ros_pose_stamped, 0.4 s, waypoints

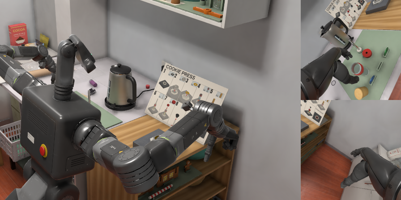R 368 -467 331, 0 0 -100, 100 0 0, 96, tips 15 -12 123, 23 106 124, 6 106 125, -10 40 66, -21 39 60. L 362 591 147, 0 0 -100, -86 50 0, 71, tips 15 -4 124, 24 -89 125, 6 -90 125, -10 -40 66, -22 -39 60. Base. Camera -555 -1137 1114, 59 66 -47, 76 -65 4
right_pose: {position: {x: 0.3683, y: -0.4667, z: 0.3311}, orientation: {x: -0.707, y: -0.707, z: 0.000, w: 0.000}}
right_gripper: {position: 0.0960}
right_thumb: {thumb_x: 0.0150, thumb_y: -0.0123, thumb_z: 0.1230}
right_index: {index_x: 0.0233, index_y: 0.1055, index_z: 0.1243}
right_middle: {middle_x: 0.0061, middle_y: 0.1063, middle_z: 0.1253}
right_ring: {ring_x: -0.0097, ring_y: 0.0399, ring_z: 0.0663}
right_little: {little_x: -0.0215, little_y: 0.0390, little_z: 0.0599}
left_pose: {position: {x: 0.3619, y: 0.5914, z: 0.1473}, orientation: {x: 0.499, y: -0.867, z: 0.001, w: 0.001}}
left_gripper: {position: 0.0707}
left_thumb: {thumb_x: 0.0152, thumb_y: -0.0039, thumb_z: 0.1242}
left_index: {index_x: 0.0236, index_y: -0.0894, index_z: 0.1254}
left_middle: {middle_x: 0.0060, middle_y: -0.0899, middle_z: 0.1253}
left_ring: {ring_x: -0.0095, ring_y: -0.0404, ring_z: 0.0658}
left_little: {little_x: -0.0215, little_y: -0.0392, little_z: 0.0595}
base: {forward: 0.0000, left: 0.0000, turn_left: 0.000}

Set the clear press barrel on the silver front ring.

right_pose: {position: {x: 0.3686, y: -0.4666, z: 0.3310}, orientation: {x: -0.707, y: -0.707, z: 0.000, w: 0.001}}
right_thumb: {thumb_x: 0.0149, thumb_y: -0.0120, thumb_z: 0.1231}
right_index: {index_x: 0.0226, index_y: 0.1056, index_z: 0.1243}
right_middle: {middle_x: 0.0054, middle_y: 0.1063, middle_z: 0.1253}
right_ring: {ring_x: -0.0098, ring_y: 0.0399, ring_z: 0.0661}
right_little: {little_x: -0.0213, little_y: 0.0390, little_z: 0.0599}
left_pose: {position: {x: 0.3625, y: 0.5922, z: 0.1071}, orientation: {x: 0.499, y: -0.867, z: 0.004, w: 0.003}}
left_gripper: {position: 0.0706}
left_thumb: {thumb_x: 0.0153, thumb_y: -0.0037, thumb_z: 0.1241}
left_index: {index_x: 0.0237, index_y: -0.0899, index_z: 0.1254}
left_middle: {middle_x: 0.0060, middle_y: -0.0900, middle_z: 0.1253}
left_ring: {ring_x: -0.0096, ring_y: -0.0405, ring_z: 0.0654}
left_little: {little_x: -0.0213, little_y: -0.0393, little_z: 0.0592}
base: {forward: -0.0001, left: 0.0001, turn_left: 0.000}
